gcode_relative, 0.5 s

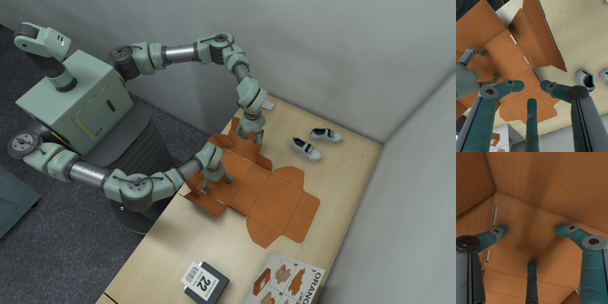R 487 110 17, 0 1 -100, 15 99 1, 88, tips 0 -52 146, 45 26 146, -45 26 146. L 562 281 199, 3 1 -100, -2 100 1, 31, tips 0 24 146, 20 -12 146, -20 -12 146. Base. Camera 803 -212 1111, -28 38 -88, 85 53 -4

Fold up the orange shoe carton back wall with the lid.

T1 G91 G1 X0.0 Y0.0 Z0.0 A0.0 B0.0 C0.0 S90.3
T2 G91 G1 X54.8 Y-4.0 Z-58.0 A1.0 B-4.4 C0.0 S32.3
T2 M100 (thumb) 0.0 4.3 1.6
T2 M100 (index) 5.9 -3.4 2.2
T2 M100 (middle) -5.8 -3.9 2.2
